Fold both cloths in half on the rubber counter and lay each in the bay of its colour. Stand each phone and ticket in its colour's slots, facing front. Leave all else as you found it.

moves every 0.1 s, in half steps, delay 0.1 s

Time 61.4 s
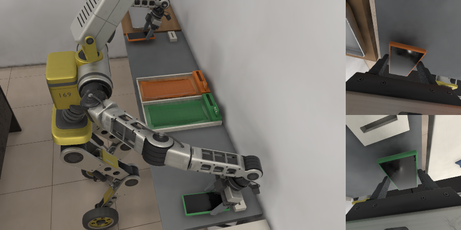C547 R543740373454589492516500401075e497683385 L470740628455589487527500404075e425685617

hold
hold
hold
R504492514500500496500 L507492492500500496500
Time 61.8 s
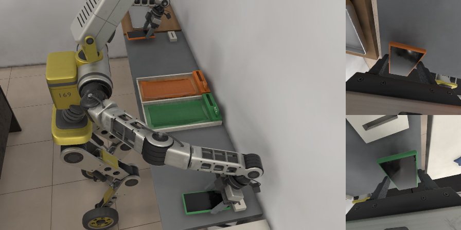C547 R543738373454589492517500401075e497682385 L469738628455588487527500404075e425685617

R506482529502500489500 L518482480503500490500
R510468552504500481500 L532466465506500481500
R513456570506500473500 L542454450507500472500
R515448582506498469500e466474476 L549448443507502467500e487484499
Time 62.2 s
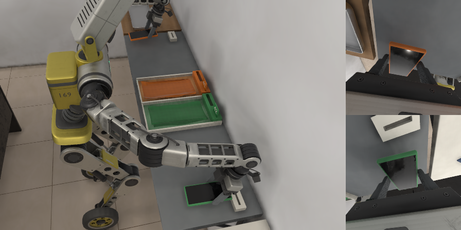C547 R544734379461592493517500401075e493680382 L473734624462592490527501404075e423684617

R515448590506498466500e472476481 L550448441509502468500e491482499
R516454592506498466500 L551452439509500468500e494486499
R513460593507500467500 L550460437508500466500
R510468596508500466500 L547468435508502466500
